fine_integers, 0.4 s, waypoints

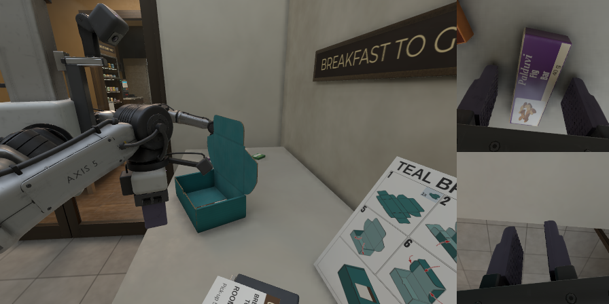R 301 -439 172, 0 0 -100, 0 -100 0, 26. L 632 302 17, 0 0 -100, 6 -100 0, 68. Base. Camera 322 -816 408, 31 90 -30, 94 -33 -2
30139,-43921,17250,31376,-30,-4,2602,63215,30208,1742,31388,897,-33,6813,0,0,0

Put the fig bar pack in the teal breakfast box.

30160,-43947,17259,31375,-31,-4,2602,63216,30203,1695,31385,901,-34,2813,8,-2,0
